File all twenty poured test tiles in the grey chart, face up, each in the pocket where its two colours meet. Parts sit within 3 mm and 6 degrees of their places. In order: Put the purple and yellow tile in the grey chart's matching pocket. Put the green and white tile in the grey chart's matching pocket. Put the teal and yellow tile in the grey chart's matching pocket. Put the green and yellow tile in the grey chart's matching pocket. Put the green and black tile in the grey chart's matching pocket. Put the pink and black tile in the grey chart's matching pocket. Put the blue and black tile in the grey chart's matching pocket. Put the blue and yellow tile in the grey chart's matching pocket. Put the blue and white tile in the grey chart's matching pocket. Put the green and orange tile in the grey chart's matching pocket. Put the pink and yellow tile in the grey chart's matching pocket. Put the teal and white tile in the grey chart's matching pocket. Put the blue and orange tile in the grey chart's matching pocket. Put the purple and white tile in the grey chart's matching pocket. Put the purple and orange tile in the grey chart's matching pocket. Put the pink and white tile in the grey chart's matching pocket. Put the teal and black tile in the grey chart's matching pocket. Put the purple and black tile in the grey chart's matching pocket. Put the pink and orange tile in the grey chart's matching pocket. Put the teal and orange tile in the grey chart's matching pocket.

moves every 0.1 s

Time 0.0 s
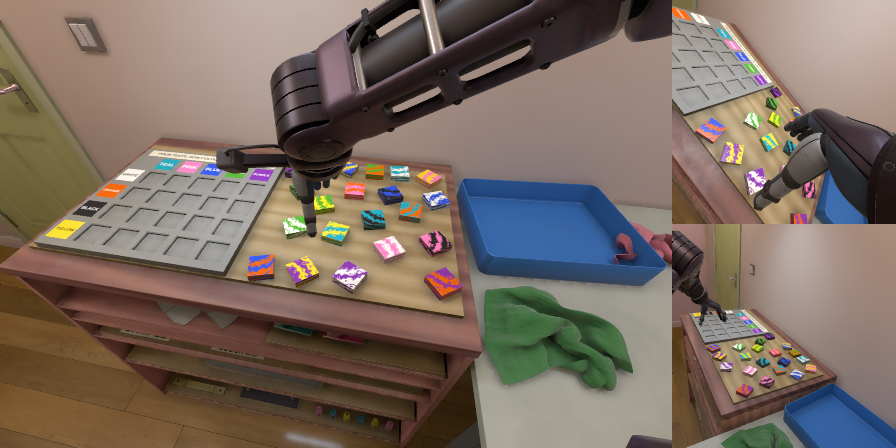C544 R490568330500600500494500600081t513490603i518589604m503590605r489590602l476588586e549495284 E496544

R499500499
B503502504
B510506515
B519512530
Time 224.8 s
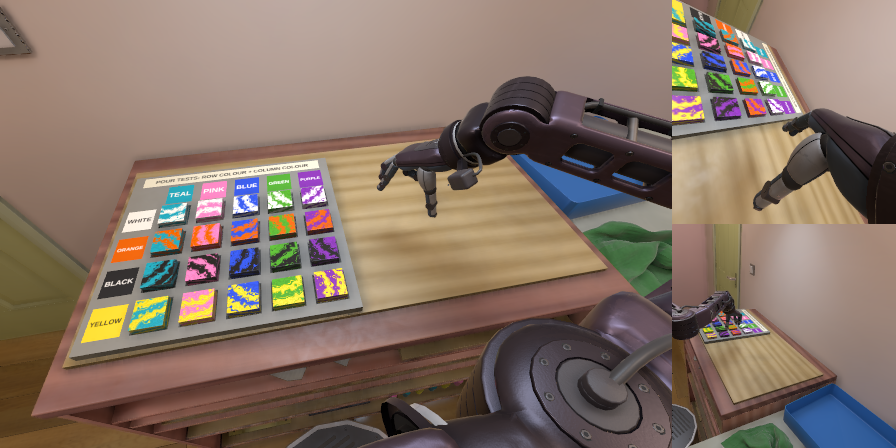C550 R528587337500600500428500569081t513489603i520587605m505590605r492534555l482533550e601549285 E469550

R499501500
hold
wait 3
R498499501
R498500501
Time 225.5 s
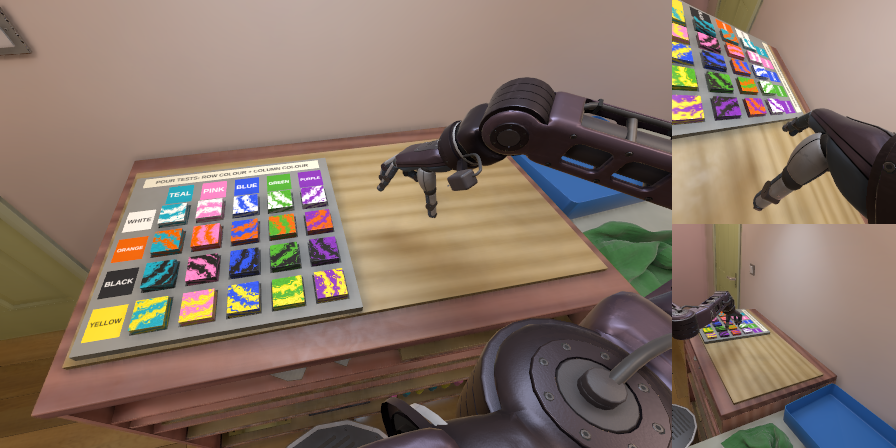C550 R528587338500600500428500569081t513489603i520587605m505590605r492534555l482533550e600549285 E469550

hold
hold
hold
hold
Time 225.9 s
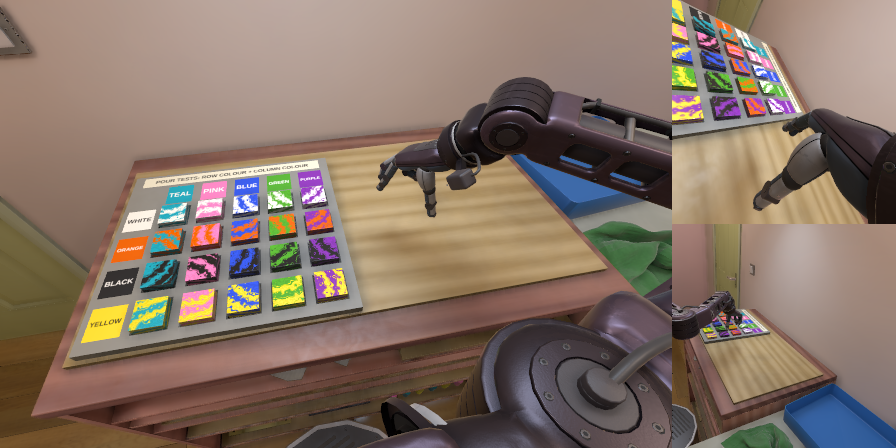C550 R528587338500600500428500569081t513489603i520587605m505590605r492534555l482533550e600549286 E469550

hold
hold
hold
hold
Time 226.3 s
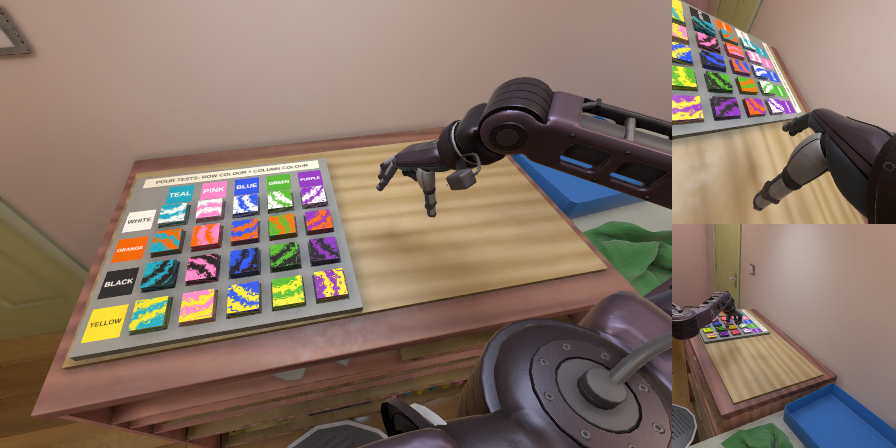C550 R528587338500600500428500569081t513489603i520587605m505590605r492534555l482533550e600549285 E469550

hold
hold
hold
hold
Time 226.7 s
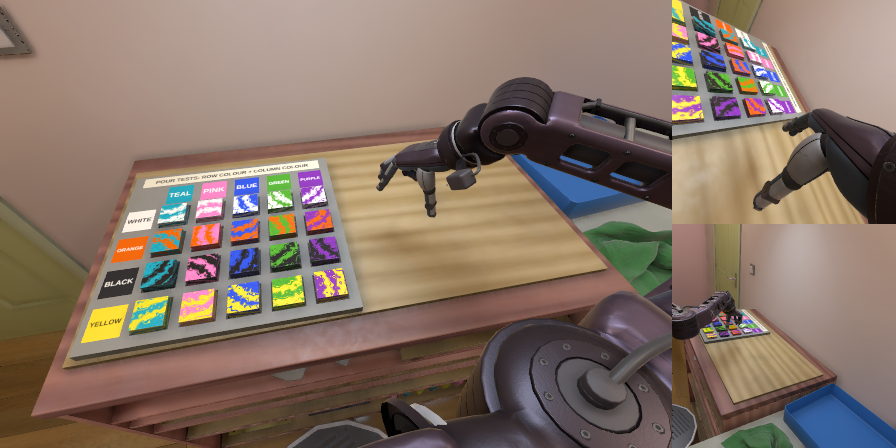C550 R528587338500600500428500569081t513489603i520587605m505590605r492534555l482533550e600549285 E469550

done
